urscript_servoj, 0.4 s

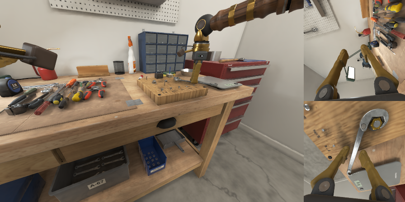R joints 106 54 64 76 102 79 -34, 536 -417 50, 0 1 -100, 80 -60 0, 28. L joints 134 -5 32 141 33 105 -104, 459 131 184, 99 14 0, 0 0 -100, 36. Torso joints 380. Camera 173 -37 171, 82 -36 -44, -40 -92 1
servoj([1.8532, 0.9415, 1.1200, 1.3189, 1.7863, 1.3794, -0.6011]) # right
rq_move(184) # right
servoj([2.3367, -0.0804, 0.5613, 2.4559, 0.5748, 1.8329, -1.8235]) # left
rq_move(163) # left
set_torso([0.380])

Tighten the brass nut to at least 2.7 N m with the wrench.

servoj([1.8737, 0.9660, 1.1199, 1.3340, 1.7860, 1.4001, -0.6097]) # right
rq_move(183) # right
